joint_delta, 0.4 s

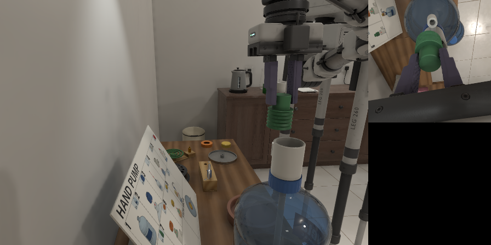R joints -67 111 80 68 81 105 106, 755 321 412, 4 11 -99, -94 34 0, 29. Torso joints 667. Base. Camera 1105 607 504, -45 -84 -31, -88 48 -2

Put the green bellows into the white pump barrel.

R504498512452510500514496 B500500500
